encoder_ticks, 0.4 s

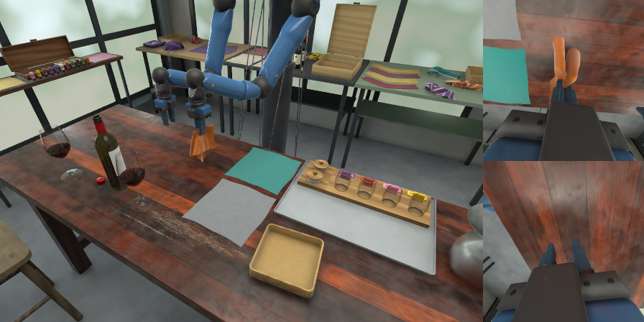R joints 2 15 98 0 -113 -97, 517 -232 112, 0 0 -100, 100 9 0, 34. L joints -22 29 85 0 -114 23, 556 24 159, 0 0 -100, 2 -100 0, 5. Torso joints 721. Base. Camera 1246 762 724, -64 -49 -59, -60 80 -1
2072,2221,3163,2048,761,943,34,1798,2377,3019,2047,748,2310,5,721,0,0,2048

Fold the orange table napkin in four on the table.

2072,2221,3163,2048,761,943,34,1816,2440,2941,2046,766,2292,0,721,0,0,2048
